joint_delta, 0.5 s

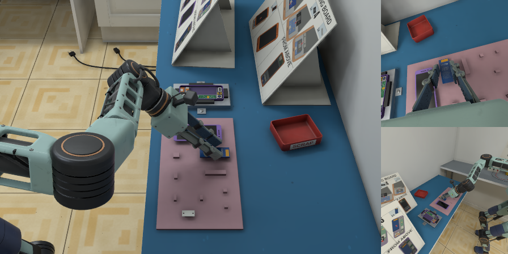R joints 30 89 73 110 -139 79 -78, 631 139 839, 67 -12 -74, -18 -98 0, 31. Torso joints 376. Camera 430 -632 1692, 13 70 -70, 98 -18 0

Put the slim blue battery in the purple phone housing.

R486487525496526517491497 T498
